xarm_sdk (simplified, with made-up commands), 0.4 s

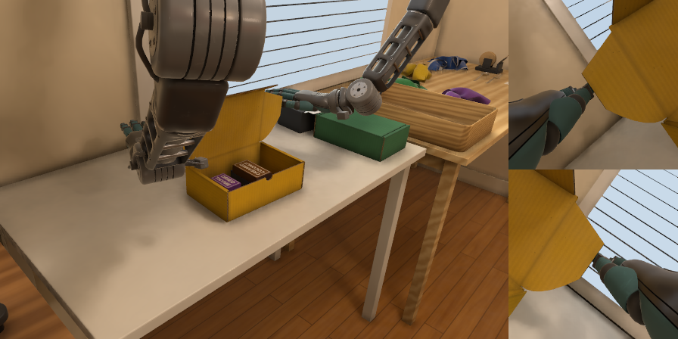R 174 -247 848, 52 8 -85, 84 13 53, 29, tips 55 104 74, 26 143 97, 4 153 102, -17 144 98. L 240 187 847, 49 -24 -84, -76 36 -55, 29, tips 56 -104 74, 26 -143 97, 4 -153 102, -18 -145 97. Base. Camera -450 680 1271, 56 -69 -46, -77 -64 4
right.set_servo_cartesian([173.6, -247.2, 848.0, 148.0, 0.1, 98.8])
right.set_gripper_position(258)
right.move_thumb(54.8, 104.1, 74.1)
right.move_index(26.4, 143.0, 97.2)
right.move_middle(4.0, 153.4, 101.5)
right.move_ring(-17.2, 144.3, 97.6)
left.set_servo_cartesian([240.1, 187.3, 846.5, -147.0, -0.4, -115.4])
left.set_gripper_position(260)
left.move_thumb(55.7, -103.9, 74.3)
left.move_index(26.4, -143.1, 96.8)
left.move_middle(4.4, -153.5, 101.8)
left.move_ring(-17.9, -145.2, 97.2)
base.move(0.0, 0.0, 0.0)

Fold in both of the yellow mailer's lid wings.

right.set_servo_cartesian([134.9, -236.3, 840.8, 148.3, 0.3, 93.3])
right.set_gripper_position(259)
right.move_thumb(55.3, 103.9, 74.1)
right.move_index(27.0, 143.1, 97.6)
right.move_middle(4.0, 153.2, 101.6)
right.move_ring(-17.9, 143.8, 97.9)
left.set_servo_cartesian([201.2, 188.5, 838.3, -147.1, -0.6, -109.9])
left.set_gripper_position(263)
left.move_thumb(55.9, -103.8, 74.3)
left.move_middle(4.4, -153.6, 101.6)
left.move_ring(-17.8, -145.3, 97.1)
